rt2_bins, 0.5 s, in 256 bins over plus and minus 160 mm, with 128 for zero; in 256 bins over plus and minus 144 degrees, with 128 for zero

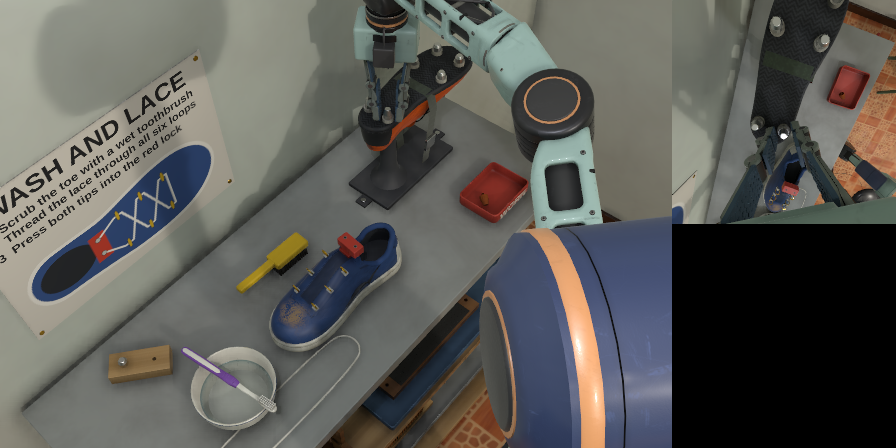R 632 -294 219, 0 1 -100, -76 -64 -1, 25. Base. Camera -73 336 1132, 50 -35 -79, -65 -76 -7

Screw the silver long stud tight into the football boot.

0 128 128 128 128 128 130 254 128 128 128
